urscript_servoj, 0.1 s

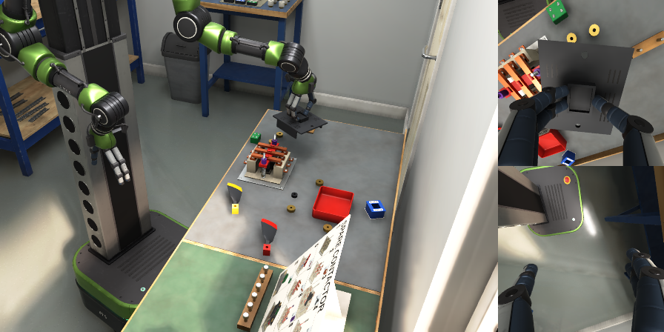R joints -7 -31 106 6 -112 11, 176 -201 889, 4 -1 -100, 100 -5 4, 126, tips 0 -75 146, 12 74 147, -12 74 147. L joints 19 3 81 -33 -64 -116, 474 412 914, 0 -4 -100, 29 96 -4, 32, tips 0 24 145, 12 -25 146, -12 -25 146. Torso joints 841. Base. Camera 1186 -874 1732, -48 66 -58, 80 60 2
servoj([-0.1238, -0.5470, 1.8474, 0.1048, -1.9468, 0.1857]) # right
rq_move(0) # right
set_thumb([0.000, -0.075, 0.146]) # right
set_index([0.012, 0.074, 0.147]) # right
set_middle([-0.012, 0.074, 0.147]) # right
servoj([0.3373, 0.0551, 1.4201, -0.5833, -1.1155, -2.0298]) # left
rq_move(190) # left
set_thumb([0.000, 0.024, 0.145]) # left
set_index([0.012, -0.025, 0.146]) # left
set_middle([-0.012, -0.025, 0.146]) # left
set_torso([0.841])
set_base([0.000, 0.000, 0.0000])

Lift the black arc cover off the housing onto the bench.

servoj([0.4019, 0.2225, 1.0276, -0.7115, -1.0651, -1.6838]) # left
rq_move(220) # left
set_thumb([0.000, 0.006, 0.138]) # left
set_index([0.012, -0.011, 0.142]) # left
set_middle([-0.012, -0.010, 0.142]) # left
set_base([0.000, 0.000, 0.0001])
